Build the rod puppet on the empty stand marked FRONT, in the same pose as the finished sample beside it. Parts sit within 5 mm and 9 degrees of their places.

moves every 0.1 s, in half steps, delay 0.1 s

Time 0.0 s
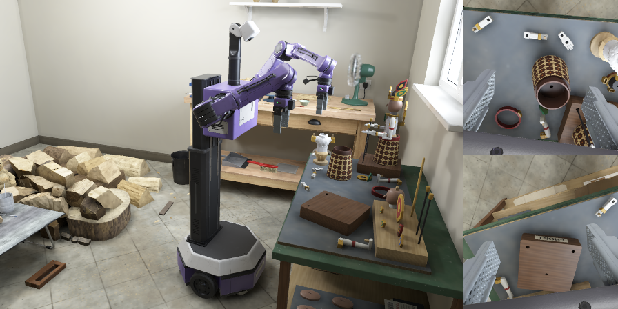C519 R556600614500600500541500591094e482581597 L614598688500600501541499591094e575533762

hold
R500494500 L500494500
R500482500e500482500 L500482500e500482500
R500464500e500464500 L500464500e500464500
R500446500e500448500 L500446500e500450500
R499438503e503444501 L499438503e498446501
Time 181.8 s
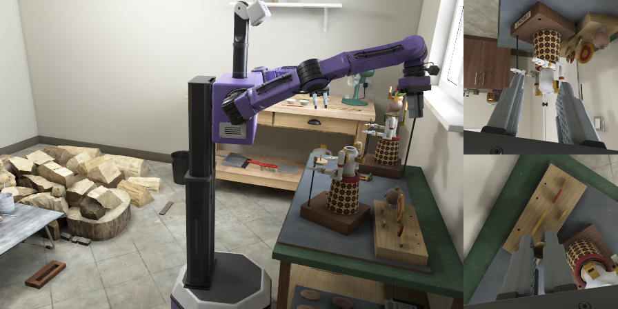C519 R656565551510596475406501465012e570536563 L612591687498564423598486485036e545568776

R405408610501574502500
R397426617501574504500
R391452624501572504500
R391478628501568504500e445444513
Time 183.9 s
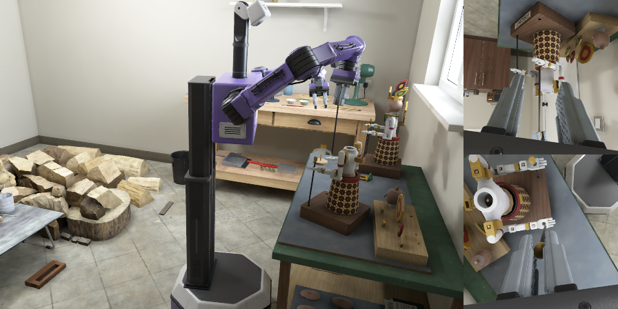C519 R609572607481596480424498565012e561528557 L612591687498564423598486485036e545568776

R499524498
R500520500
R500514500
R500508500
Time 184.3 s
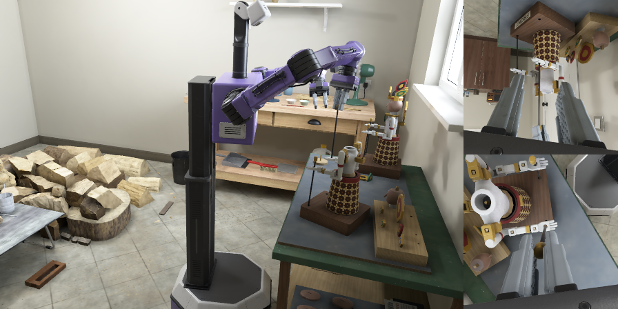C519 R609576606481596479424499565012e562530556 L612591687498564423598486485036e545568776

hold
hold
hold
R500526500
R500554500
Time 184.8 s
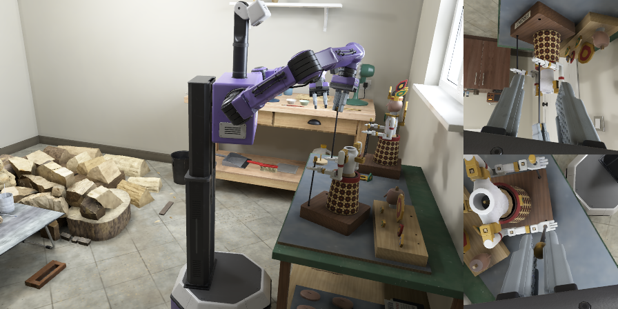C519 R609577606481596479424499565012e563530556 L612591687498564423598486485036e545568776

R500582500
R501596502
R501602502
R501604502
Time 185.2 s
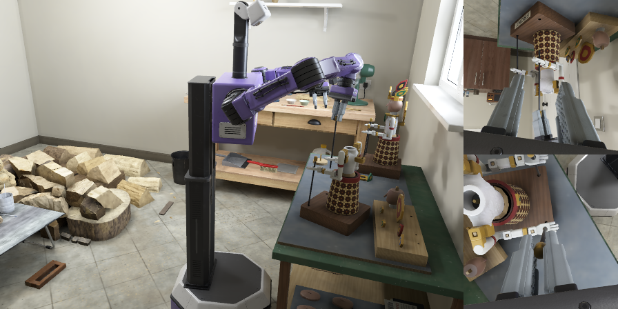C519 R609589606481596479424499565012e566537553 L612591687498564423598486485036e545568776

R501602502
R501598502
R501584502
R498566501
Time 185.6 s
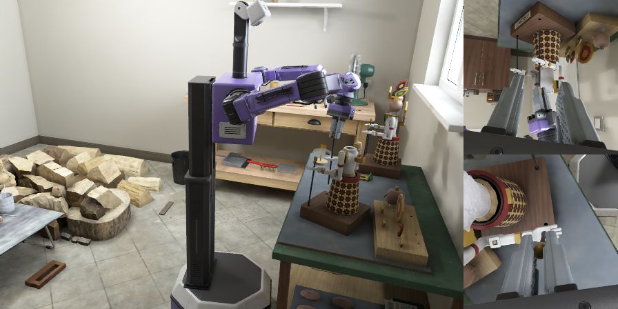C519 R609607607481596479424499565012e570546551 L612591687498564423598486485036e545568776

R498548501
R500536500
R500530500502500499500
R500526500
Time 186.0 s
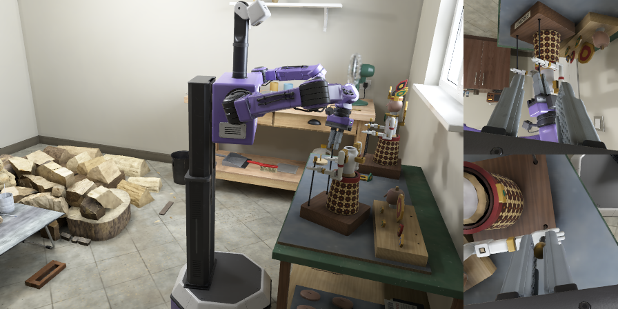C519 R609617607481596479424499565012e572552550 L612591687498564423598486485036e545568776

R500518500
hold
hold
hold
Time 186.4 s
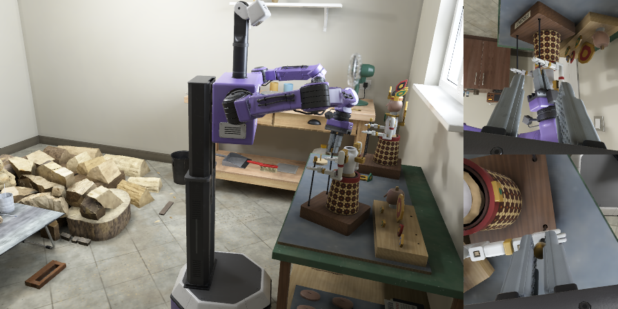C519 R609620607481596480424498565012e572553550 L612591687498564423598486485036e545568776

hold
R500502500502500499513
hold
hold
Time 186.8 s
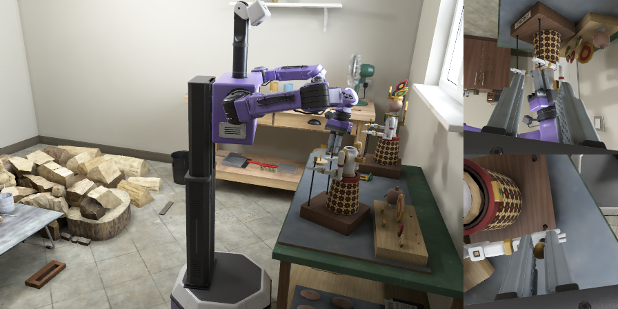C519 R609621607481596480424498565026e572553550 L612591687498564423598486485036e545568776

R500500500
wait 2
R506476504 L522522490505500496526
R509452507 L545546478513502489500
R509426507502500499500 L576580464528504477500
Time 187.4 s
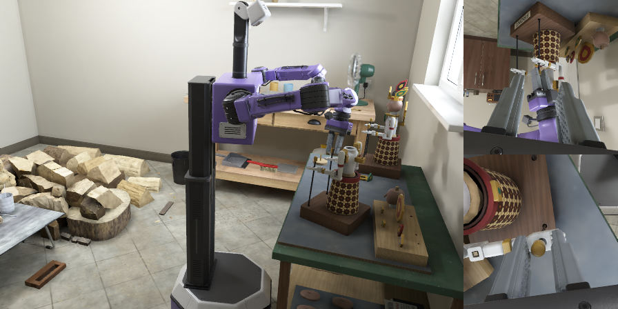C519 R609620607481596481424498565025e572553550 L613592686498564423598485485040e546568776

R501418496505504496500 L600602458544508468500
R477424464516512490500 L614616455561514457500e619450428
R449440429526520484500 L617620454574520450500e628452406
R424458400541530477500 L614618455580524450500
